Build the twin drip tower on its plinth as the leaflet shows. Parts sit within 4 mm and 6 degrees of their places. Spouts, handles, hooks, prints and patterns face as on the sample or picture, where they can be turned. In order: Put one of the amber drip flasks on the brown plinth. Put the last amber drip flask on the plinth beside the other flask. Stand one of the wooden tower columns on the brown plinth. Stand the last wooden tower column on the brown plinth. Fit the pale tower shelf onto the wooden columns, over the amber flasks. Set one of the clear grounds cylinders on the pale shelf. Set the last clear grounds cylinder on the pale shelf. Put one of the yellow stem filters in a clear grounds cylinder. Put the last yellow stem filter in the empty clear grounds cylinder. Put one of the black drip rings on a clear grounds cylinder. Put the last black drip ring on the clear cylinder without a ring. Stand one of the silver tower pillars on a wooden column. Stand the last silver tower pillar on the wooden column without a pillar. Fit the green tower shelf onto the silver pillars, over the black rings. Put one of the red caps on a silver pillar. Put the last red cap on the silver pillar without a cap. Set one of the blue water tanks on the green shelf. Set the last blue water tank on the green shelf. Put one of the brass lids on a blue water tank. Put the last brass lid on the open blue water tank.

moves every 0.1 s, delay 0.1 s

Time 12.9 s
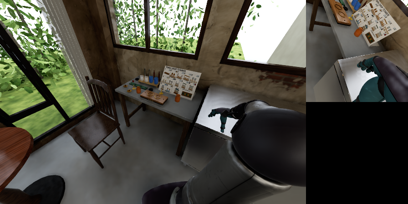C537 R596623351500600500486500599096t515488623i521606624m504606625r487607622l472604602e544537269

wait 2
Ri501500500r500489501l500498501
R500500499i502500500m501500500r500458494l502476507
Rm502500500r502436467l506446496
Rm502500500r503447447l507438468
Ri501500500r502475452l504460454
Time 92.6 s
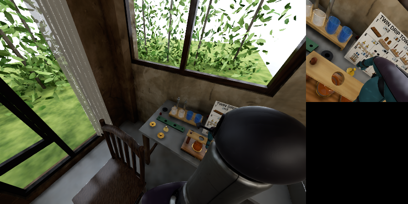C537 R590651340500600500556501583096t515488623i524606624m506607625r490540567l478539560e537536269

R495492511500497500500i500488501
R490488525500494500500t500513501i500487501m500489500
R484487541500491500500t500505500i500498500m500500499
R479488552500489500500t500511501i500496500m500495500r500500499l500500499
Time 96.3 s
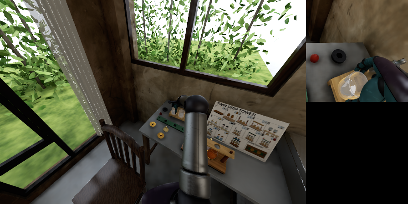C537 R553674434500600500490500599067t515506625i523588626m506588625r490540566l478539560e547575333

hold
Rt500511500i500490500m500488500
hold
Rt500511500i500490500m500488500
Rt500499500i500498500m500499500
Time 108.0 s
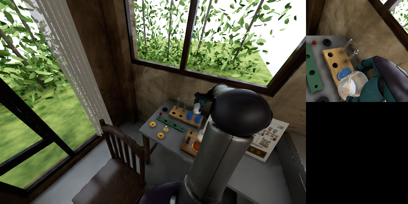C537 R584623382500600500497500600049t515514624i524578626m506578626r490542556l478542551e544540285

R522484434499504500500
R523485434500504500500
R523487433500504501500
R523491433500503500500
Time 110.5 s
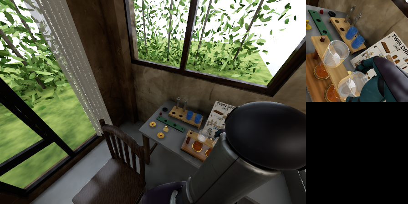C537 R601646332500600500507500600050t515513625i524577626m506578626r490543556l478542551e544537273

hold
R500500500t501514498i500494499m500493498
R500499500t500505500i500498500m500498500
Rt500499500i500501500m500501500
R500498500t500497500i500503500m500503500
R500494499t500495500i500505500m500505500
R500490499t500491500i500511500m500511500r500498503l500498504
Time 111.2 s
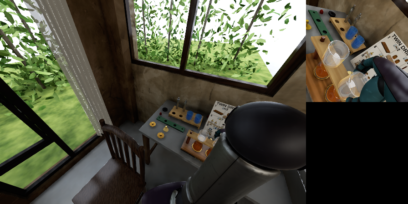C537 R601645332500600500507500600056t514510625i524580626m507581626r490543556l478542551e544537273

R500483499t500495500i500508500m500508500r500499503l500499503
R500478500r500498507l501498506
R500477500r500500504
R500480500t501501500r500500504l500500503
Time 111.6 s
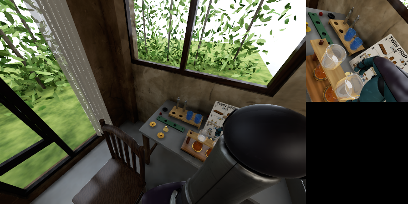C537 R601639332500600500507500600069t514505625i524588626m507589626r490541562l479539557e540537270

R500487499r500500502l500500502
R500493499r500500502l500500502
hold
Rr500499501
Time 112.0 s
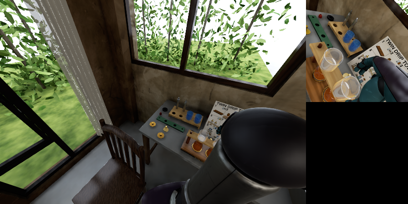C537 R601636332500600500507500600068t515505625i524588626m507589626r490541565l478539559e539536268

Rr500499501
hold
Ri499501500m500499499
Rt500496500i498505500m499487496
Rt500490500i495512500m498465480
Rt500485499i494515499m499459462
Rt500486498i493512498m501469458r500500501
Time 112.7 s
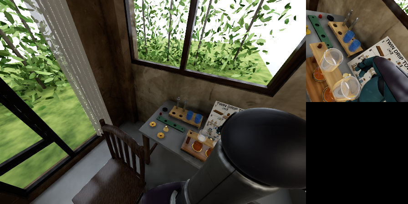C537 R601636332500600500507500600067t515499625i521597626m505564615r490540565l478539559e539536268

hold
hold
Rm500499494
Rm500500495
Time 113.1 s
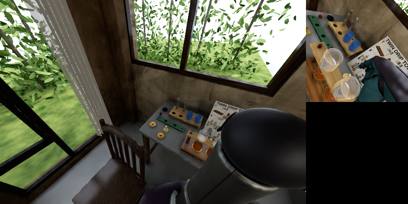C537 R601636332500600500507500600071t515488623i515605624m506543579r490540566l478539559e539536268

Rm500501496
hold
Rt500506501i500497501
R498492501t500517501i500488501
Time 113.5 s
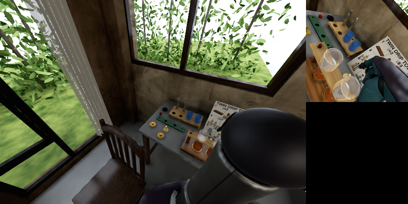C537 R601636332500600500507500600070t515489623i515604624m506544574r490540566l478539559e539536268

R494483504t500516501i500488501
R484477513501501500500t500513500i500488500
R471479523501502500500t500513500i500489500
R459487533500503500500t500515500i500488500
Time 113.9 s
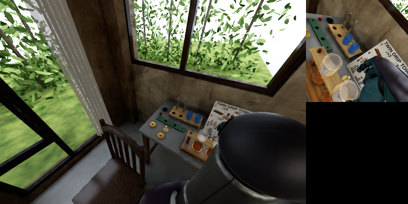C537 R597630336500600501508499600044t515507624i515589625m506544574r490540566l478539559e535536264

R452497539500503500500t500515500i500488500
R449506542500503500500t500511500i500489500
R448512543501504500500t500509500i500488500
R448517542500504500500t500498500i500498500
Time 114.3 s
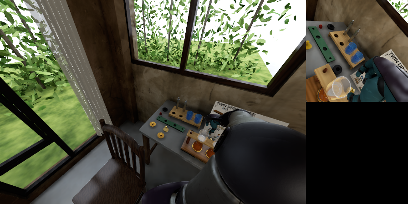C537 R581631349500600500512500599021t515522624i515574626m506544574r490540566l478539559e533536262

R448519542501504500500t500504499i500493499m500500499r500500499l500500499
R448521542501503500500t500503500i500495500m500500501r499500500l501500500
R448523541501503500500t500503500i500495500
R449524541501503500500t500502500m500500501
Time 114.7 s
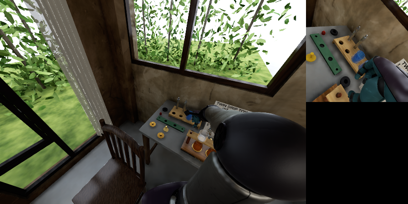C537 R564638363500600500516500599015t515525624i515568625m506544574r490540566l479539559e536536268

R450525541501504500500t500505499i500494499m500500499r500500499
R450527540501504501500t500501500i500499500m500500499r501500500
R451530539501504501500t500503500i500495499
R453533538501504500500t500498501i500502501m500500501
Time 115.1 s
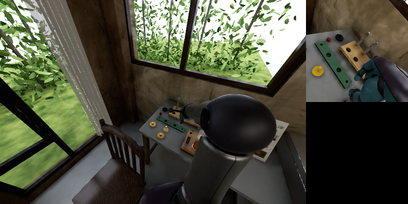C537 R547647377500600500520500598012t515528624i515565625m506544574r490540566l479539559e533538283

R454537536500503500500i500502500
R459541532500503500500
R465544527
R476541519501502500500
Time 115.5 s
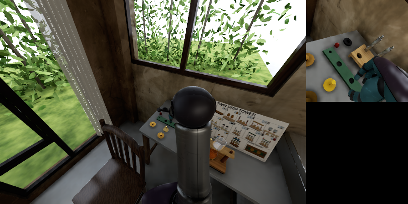C537 R533660388500600499523500597014t515527625i516567625m506544575r491540566l479539559e521546300

R486534511
R494523505
hold
hold
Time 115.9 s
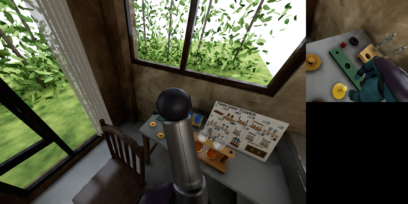C537 R530670392500600500524500597014t515527625i516567625m506544575r491540566l479539559e515551307

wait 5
R502499499
hold
hold
hold
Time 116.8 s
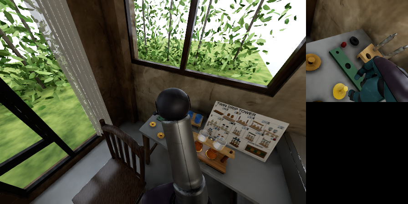C537 R530670392500600500524500597014t515527625i516567625m506544575r491540566l479539559e515551307

R500508498
R500517498
R501526498
R501529499
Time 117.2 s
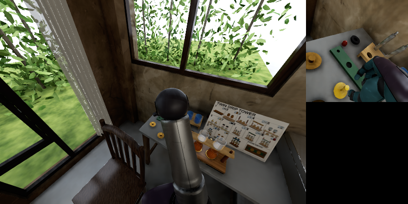C537 R530674391500600500524500597014t515527625i516567625m506544575r491540566l479539559e514553310

R501525499500500501500
R501519499
R501511499
R501506499500500500500
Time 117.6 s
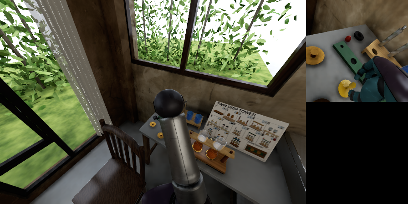C537 R530682391500600500524500597014t515527625i516567625m506544575r491540566l479539559e513557315

hold
hold
hold
Rt500506500i500496500
hold
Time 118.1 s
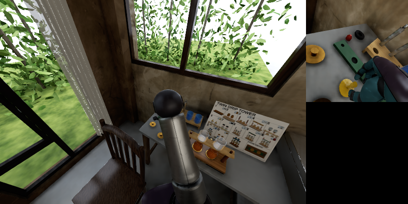C537 R530682391500600500524500597014t515527625i516567625m506544575r491540566l479539559e513558316

Rt500506500
Rt500505500i500496500
Rt500505500i500496500
Rt500505500i500496500
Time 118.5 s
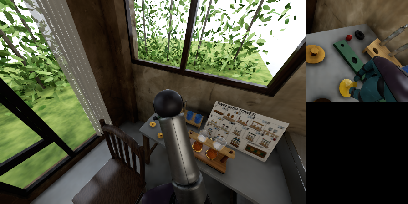C537 R530682391500600500524500597004t515534625i516562625m506544575r491540566l479539559e513558316

Rt500501500i500499500
Rt500505498i500496498m500500499r500500499
Rt500509497i501491497m500500497r500500497l500500497
hold
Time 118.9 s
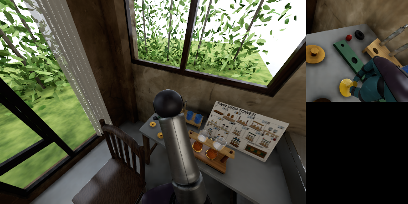C537 R530682391500600500524500597002t515535625i515561625m506544574r491540566l479539559e513558316

R501497499m500500497r500500497
R501487499t501508497m500500497r500500497l501500498
R501475499m500500497l501501498
R502457498m500500497r499500497l501501498
